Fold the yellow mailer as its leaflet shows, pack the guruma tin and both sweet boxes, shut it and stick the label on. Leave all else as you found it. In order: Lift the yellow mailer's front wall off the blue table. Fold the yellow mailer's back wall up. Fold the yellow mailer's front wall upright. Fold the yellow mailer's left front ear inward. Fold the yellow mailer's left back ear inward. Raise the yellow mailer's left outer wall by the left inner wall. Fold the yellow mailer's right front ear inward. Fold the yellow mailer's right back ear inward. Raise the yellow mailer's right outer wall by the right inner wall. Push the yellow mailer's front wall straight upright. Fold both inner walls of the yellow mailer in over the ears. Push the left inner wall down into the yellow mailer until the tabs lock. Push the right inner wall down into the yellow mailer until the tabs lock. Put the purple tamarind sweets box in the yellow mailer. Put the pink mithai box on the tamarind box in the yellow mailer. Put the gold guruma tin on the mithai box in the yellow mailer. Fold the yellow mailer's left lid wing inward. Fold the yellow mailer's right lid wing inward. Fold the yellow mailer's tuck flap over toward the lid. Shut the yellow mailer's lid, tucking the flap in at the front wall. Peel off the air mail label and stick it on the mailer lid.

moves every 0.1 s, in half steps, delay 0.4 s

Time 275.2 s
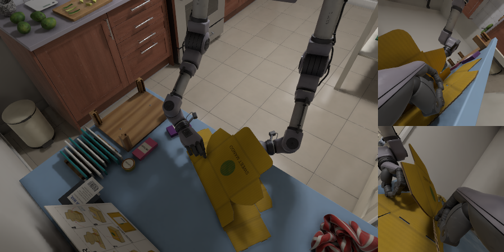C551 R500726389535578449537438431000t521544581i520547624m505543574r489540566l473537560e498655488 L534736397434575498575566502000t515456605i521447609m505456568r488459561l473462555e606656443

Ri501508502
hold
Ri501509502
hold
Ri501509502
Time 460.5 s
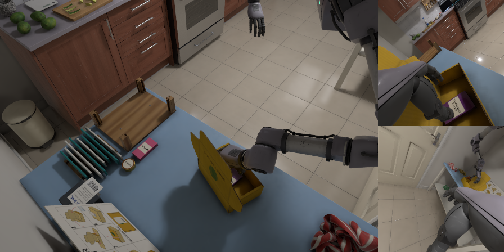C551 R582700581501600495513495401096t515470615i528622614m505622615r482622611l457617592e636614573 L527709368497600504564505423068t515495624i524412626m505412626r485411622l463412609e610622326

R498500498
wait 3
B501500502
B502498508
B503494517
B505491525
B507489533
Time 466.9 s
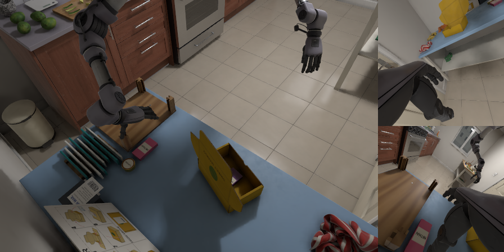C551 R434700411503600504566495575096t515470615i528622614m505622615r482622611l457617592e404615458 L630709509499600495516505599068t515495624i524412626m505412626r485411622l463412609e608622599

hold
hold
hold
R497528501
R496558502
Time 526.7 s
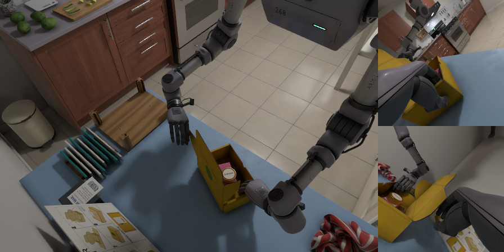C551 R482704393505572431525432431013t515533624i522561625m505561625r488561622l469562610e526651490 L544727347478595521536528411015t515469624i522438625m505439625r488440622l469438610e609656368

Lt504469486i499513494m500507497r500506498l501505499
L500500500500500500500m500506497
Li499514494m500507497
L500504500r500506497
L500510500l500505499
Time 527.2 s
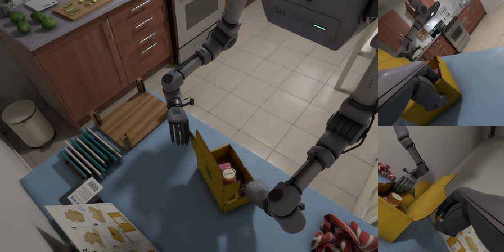C551 R482704393505572431525432431013t515533624i522561625m505561625r488561622l469562610e526651490 L544728347478595521536528411006t515465623i521445624m505444624r488444622l469441610e609656368

L500516500
L500518500r500505498
hold
hold
R515500507500498500500
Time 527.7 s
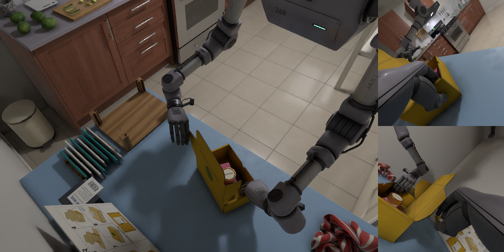C551 R482704393505572431525432431013t515533624i522561625m505561625r488561622l469562610e526651489 L544729347478595520536527411004t515464623i521445624m505444624r488444622l470442610e608656368

R529500512499496502500 L500518503
R535502517497500503500 L500520503
R535502517495506503500 L500520503
R537504516493514505500 L500520503
R540504509489518506500
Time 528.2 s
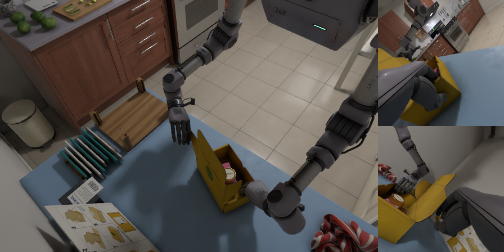C551 R484704394506572431525432432013t515533624i522561625m505561625r488561622l469562610e527651490 L544729347478595520535527410003t515462622i521444624m505444624r488443622l470441610e608656368

R541502501488520508500
R538502496488520508500 L499520504
R524502497493512505500
hold
R502500501499500502500
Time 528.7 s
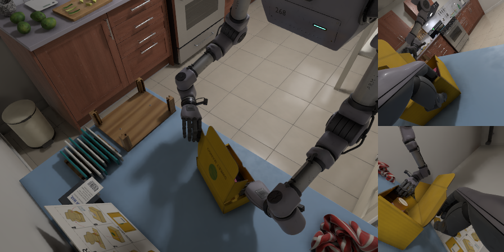C551 R494705397495567426521428434012t515533624i522560625m505561625r488561622l469562610e537649497 L544729346478595520535527410003t516461622i521443624m505443625r488443622l469441610e608656367

hold
R500498500500500500500i500502500
R500498500
hold
Ri500502501
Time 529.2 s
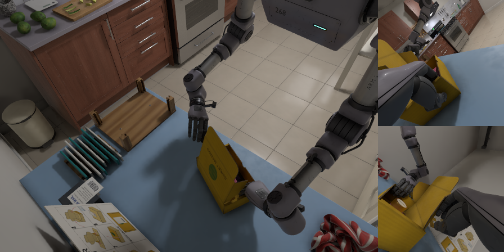C551 R498705396487563423519426436012t515533624i522559625m505561625r488561622l469562610e544649498 L544729346478595520535527410003t516461622i521443624m505443625r488443622l469441610e608656367

Ri500502501
R512500495495506503500i500502501
R533504481488516508500
R544506467482524511500i500503501 L500520506
R544508459481526510500
R536508452479526509500
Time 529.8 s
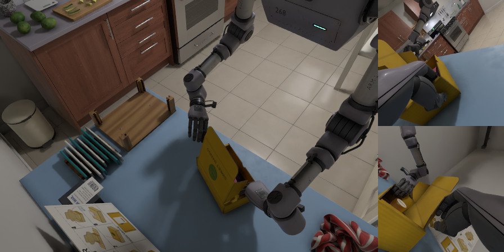C551 R498705396487563423518426436013t515533625i522560625m505561625r488561622l469562610e544649498 L544729346478595520535527410003t516461622i521443624m505443625r488443622l469441610e608656367

R525508447481524510500i500504501
R516510445484520510500 L499522504
R510512445486514507500
R502512449492508503500i500503500
R493510459i500500499m500500501 L500520506
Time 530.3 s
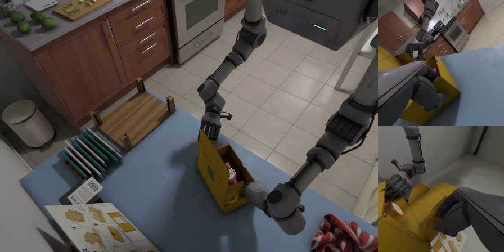C551 R507706387466549419512417445012t515533625i522560625m505561625r488561622l469562610e557651488 L544730346477595520535527410003t516461622i521443624m505443625r488443622l469441610e608656367

R488508468i500498499 L503518505
R485508471i500498500 L503520505
R487506478i500498500r500501500 L503522505
hold
R497502500
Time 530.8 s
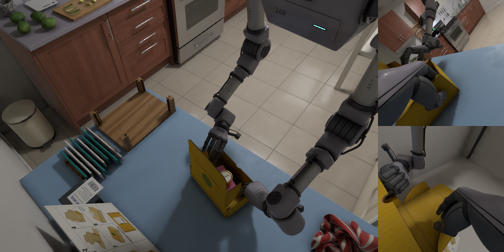C551 R508708373454538420510412453014t515533625i522563626m505561625r488560622l469562610e557655472 L544730346477595520535527411002t517458620i522439626m505442625r488444622l470445609e608656367

hold
Rr500501500
hold
hold
hold
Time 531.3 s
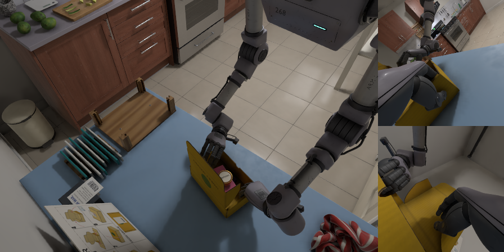C551 R506709368454538420510413453013t515533625i522561625m505561626r488561621l469562610e554656468 L544730346477595520536528411002t517458620i522439626m505442625r488444622l470444609e608656367

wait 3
Rr500501501
hold
Rr500502501
hold
R497500497500498500500
R492500491500496500500
R488500487500494500500
R489498485500492500500
R489498485500492500500
R489500485500492500500 L503522505
R491500489500494500500
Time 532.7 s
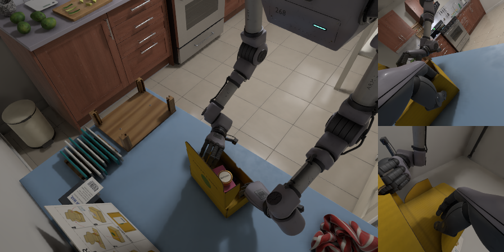C551 R505709367455538419511413453013t515533625i522561625m505561626r488561621l469562610e553656467 L544730346477595520536528411002t517458620i522439626m505442625r488444622l470444609e608656367

hold
hold
hold
hold
hold
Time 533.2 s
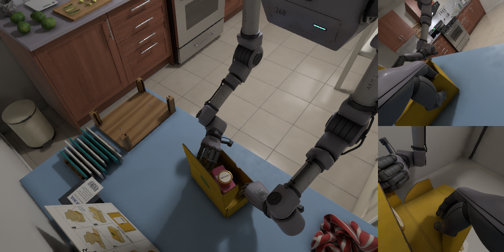C551 R503709363461538416514412454013t515533625i522561625m505561626r488560621l469562610e549657464 L544730346477595521536528411002t517457620i522439626m505442625r488444622l470444609e608656367

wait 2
R499494523500492500500r500503501 L503518505t501489496i499510497m500505498r500502499l500501500
R500488545503484500500 L503516505t500501500i500501500m500501500r500501500l500500501
R514488554506482500500 Li500500499m500500499r500499500l500499500
R530486547507484498500 Li500499500m500499500l500499500
R544488541508486497500r500499500 Lt500499500i500499500
R543488542511486496500r500498499 Li500499500m500499500r500498500l500498500
R509484560514482493500 Lt500504500i500496500m500495500r500495500l499495499
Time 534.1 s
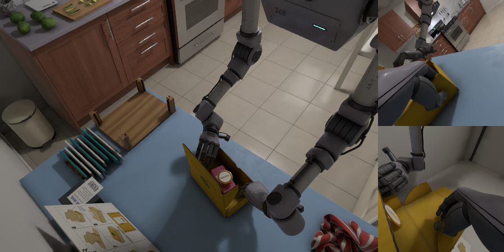C551 R503707369468539414518413454013t515533625i522561625m505561626r488563622l469562610e549656469 L544731346478595520536527411005t517460621i522438626m505441626r488444622l470444610e608656367

R467482577516478490500 Lt499513502i501492500m500491500r499492500l498490499
R435486566516478490500 Lt498519503i501488499m500488500r499487500l497486500
R419494533516480490500 L499496502500498500500t498518503i501486499m500488500r499490500l498488501
R403500505516480490500 L503478500500488500500i501487499m500491500r499490500l498489500
R396506492515480492500 L503460505500478500500i501491499r499492500
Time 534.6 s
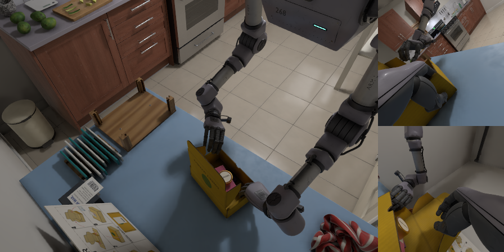C551 R510703384484550415522418448013t515533625i522561625m505560626r488561621l469562610e555653484 L544732346478595521536527411012t517463621i522434626m505437625r488439622l469440609e607656367

R396508486515482492500 L505452507500476500500t500502500i500501500
R400506487515484492500 L502448507500478500500i499505501r500498500
R436504492510490495500 L503448505500486500500
R481502497 L505450507502492501500t500502500i500501501m500498500r500498500l500498500
R503504500500500500500 L510442516508486509500t500503500i500499500
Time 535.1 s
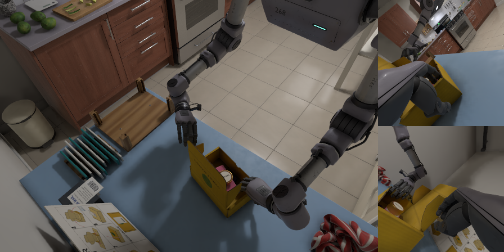C551 R486703390505563422526424440013t515533625i522560625m505560626r488561621l469562610e531652488 L545726348476595518546527416049t515483624i524416624m505422625r487423622l466422609e613657370

L502432525513478519500
L483424520516474524500
L464420508518472529500
L450418499518472529500
L447420497517472526500
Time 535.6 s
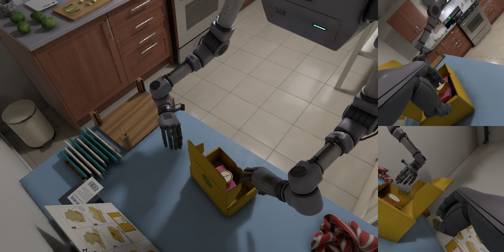C551 R475704388512567426528427438013t515533625i522560625m505560626r488561621l469562610e517652480 L545710350469594517557532424050t515486624i523420626m505421625r486420622l465420609e624656377

R500500500 L446422495517472526500
L444424494517472526500
L444426494516472524500
L444428494516474524500
L441426491515472526500
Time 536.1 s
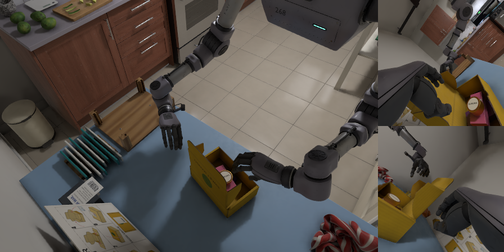C551 R475704388512567426528427438013t515533625i522560625m505560626r488561621l469562610e517652480 L533688352443580519563557447051t515486624i523420625m505420625r486420622l465420609e634655380

L440428490513474525500
L438430489514474523500
L440436487513476522500
L463462491508486512500
hold
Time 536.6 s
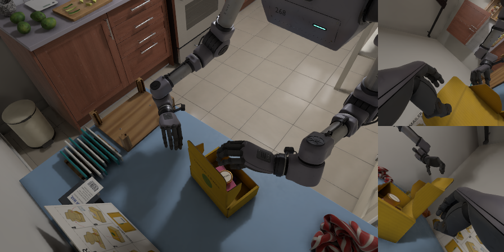C551 R475704388512566426528426438013t515533625i522560625m505560626r488561621l469562610e517652480 L517666349423562512558577473051t515486624i523420625m505420625r486420622l465420609e628655387

hold
hold
hold
hold
B500496505
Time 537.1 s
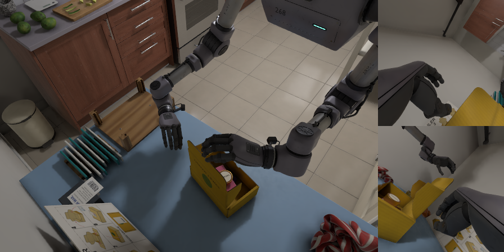C551 R475704388512566426528426438013t515533625i522560625m505560626r488561621l469562610e517652480 L506655347415552505551585487051t515486624i523420625m505420625r486420622l465420609e616655396

B502484519
B505469537
B507458550
B508454555
B507456553
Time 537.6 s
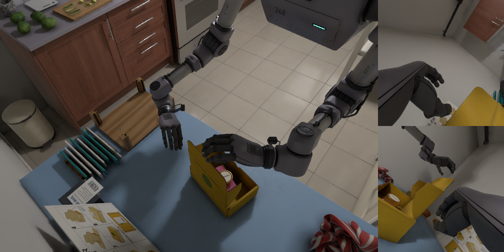C551 R475704387513566426528426439013t515533625i522560625m505560626r488561621l469562610e516652480 L507655347415552504551585487051t515486624i523420625m505420625r486420622l465420609e616655396

B505466541
B503482522
hold
hold
hold
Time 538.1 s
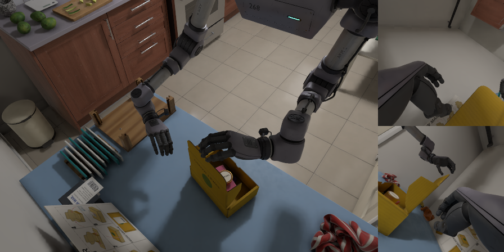C551 R465704382526567430540427445013t515533625i522560625m505560626r488561621l469562610e491652480 L504655348415552488552585497051t515486624i523420625m505420625r486420622l465420609e604655415

hold
hold
R494502499 L500502500
R466508488501502502500 L502514499
R444514474504504502500 L500524497
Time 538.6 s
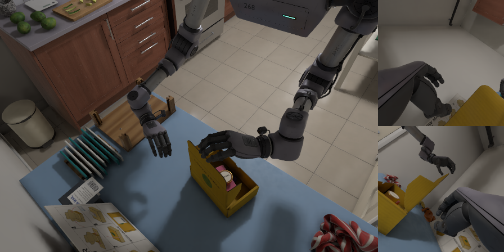C551 R465704381527567431541427446013t515533625i522560625m505560626r488561621l469562610e485652479 L504655347416552486553585498051t515486624i523420625m505420625r486420622l465420609e601655419

R482518456504502502500 L499516496
R537522443504498502500
R570528436501496502500
R571526441501496502500
R568524445 L500500500
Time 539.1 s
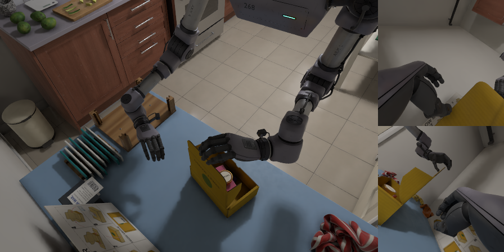C551 R457706377526568431540428444013t515533625i522560625m505560626r488561621l469562610e481651473 L504658347416552486553585498050t515486624i523420625m505420625r486420622l465420609e602655418

R574528445501498502500
R574530445500496500500
R574528445
R572530447501498502500
R569530452501498502500
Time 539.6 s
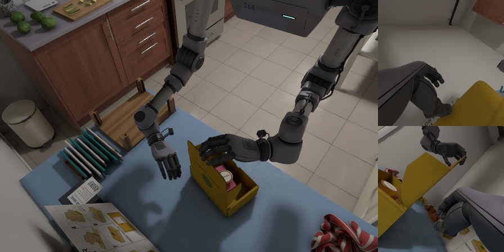C551 R476714360527569433543429444013t515533625i522560625m505560626r488561621l469562610e491654459 L504659347416552486553585498051t515486624i523420625m505420625r486420622l465420609e602655418

R540518470
R513504491
hold
hold
hold
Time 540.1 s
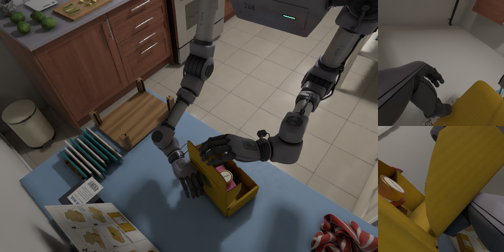C551 R495721346529569433544429446013t515533625i522560625m505560626r488561621l469562610e499653443 L505659347416552486553585498051t515486624i523420625m505420625r486420622l465420609e602655418

hold
R497500500
hold
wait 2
R505504504 L500518503t500496500i500503500m500504500r500504500l501503500
R512510509 L501536504500498500500t500493500i499507500m500507500r501507500l501506500
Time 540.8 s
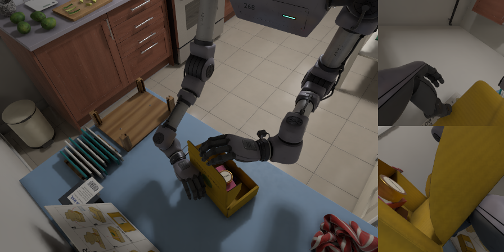C551 R496722346529569434544429445013t515533625i522560625m505560626r488561621l469562610e499652442 L505659347416552486553585498051t515486624i523420625m505420625r486420622l465420609e603655417

R514512512 L504540505t500490500i499510500m500510500r501509500l502509500
R514512512 L502534503t500489500i499510500m500506500r500505500l501505500
R512508509 L500532500t500490500i499510500m500506500r501506500l501505500
L500528500t500490500i499505500m500505500r501507500l501507500
L502516499t499497500i499506500m500505500l501505500
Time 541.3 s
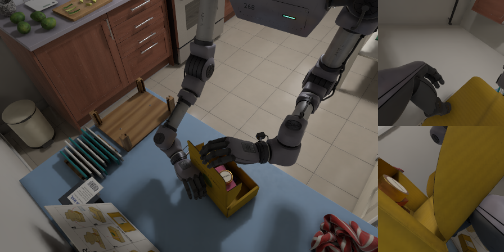C551 R497723347529569434544429445013t515533625i522560625m505560626r488561621l469562610e500652442 L505664347416552486553585499041t515482624i523425625m505426625r487425622l466425609e604655418

Lt499497500i500501500m500506500r500506500l501505500
Lt499500500i500503499m500501500r500505500l501505500
Lt500494498i499507498m500501499r500505500l501505500
hold
Lt500493498i499508498m500502499r500503500l501503500
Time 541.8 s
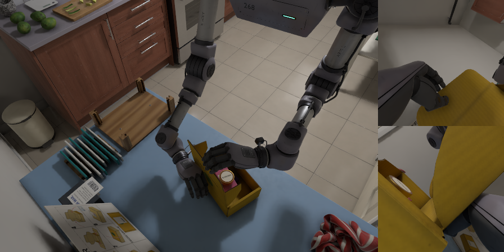C551 R498724348529569434544429445013t515533625i522560625m505560626r488561621l469562610e500653443 L505670347416552486552585499019t515469624i522433626m505435626r488435622l468434609e606656416

hold
hold
hold
hold
hold
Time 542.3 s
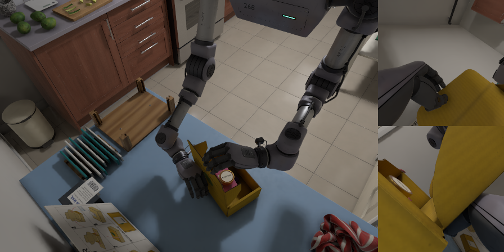C551 R498724348529569434544429445013t515533625i522560625m505560626r488561621l469562610e500653443 L505670347416552486552585499014t516464623i522434626m505436625r488441622l469440609e606656416

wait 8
R501500502509496496500 L498502501t500499500i500506499m500501500r500500499l500499500
R502500503519490489500 L497500500t500505501i500501499m500497500r500496500l499494500
R501498502521490487500 Lt499512501i500496499m500494500r499490500l499493500
R500498500522490486500 Lt499514501i501494500m500493500r499491500l498489500
R501500502522488486500 L500504500500504500500t499512501i501494500m500495500r499491500
R501500502521490487500 L497506500500508500500t500508500i500497500l499494500
R500498500514494492500 L497508500500508500500t500506500
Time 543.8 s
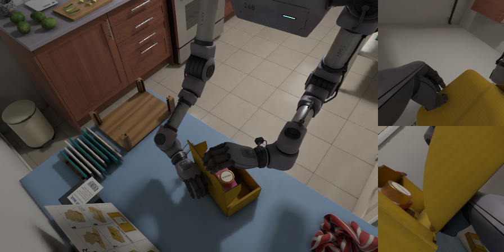C551 R499724349536573442543432441013t515533625i522560625m505560626r488561621l469562610e500652441 L505670347416552486553585499016t516465623i522434625m505435625r488439622l469438609e605656416

L498508501500508500500
Lt500502500
Lt500495500i500502500m500501500r500503500l501503500
Lt500487498i500505499m500502499r500505500l501505500
Lt501477495i499511498m500505499
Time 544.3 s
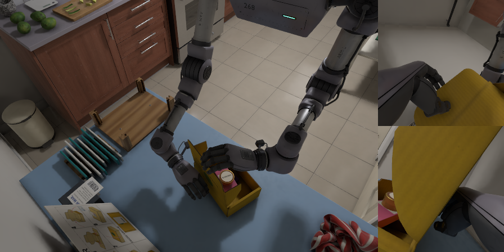C551 R499724350547577458541438433013t515533625i522560625m505560626r488561621l469562610e497650436 L504671348415552490552585496038t515481624i523428625m505428625r487428622l467428610e606656413

Lt502473492i499515497m500506498
L502504503t501486496i499511498m500503499
L509504508t500494499i499512498m500504500r500503500l501502500
L512504509m500504500r500504500l501504500
Lt500498500i499513497m500505499r500504500
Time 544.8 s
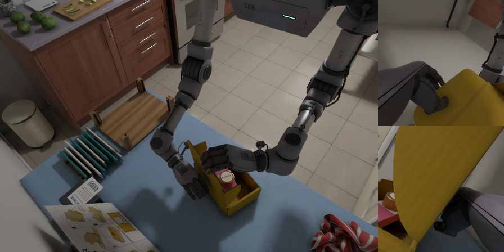C551 R499724350547577458542438433013t515533625i522560625m505560626r488561621l469562610e497650436 L504671348415552491552585495021t516467622i523428625m505432624r487433622l468432610e606656412

Lt500496499i499514497m500505499r500503500l501503500
Lt500495499i499514497m500506499r500502500l501502500
Lt500494498i499515497r500502500
Lt500493497i499515496m500506498l500501500
Lt500492497i499516496
Lt500491496i499518495m500508497l500501500
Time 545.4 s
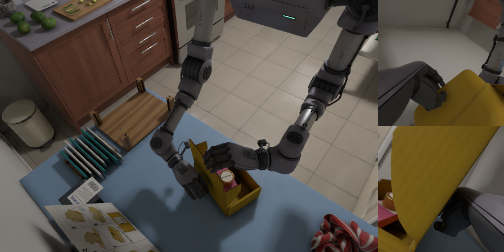C551 R499724350547577458542438433013t515533625i522560625m505560626r488561621l469562610e497650436 L506671349415552491552585495010t517458620i522430626m505435625r488438622l469437610e608656413

Lt500492497r500502500l500502500
Lt500492497i498518495
Lt500493497i498518495
Lt500492496i498519494m500508497
Lt500492496
R503502500 Li498520494m500508497
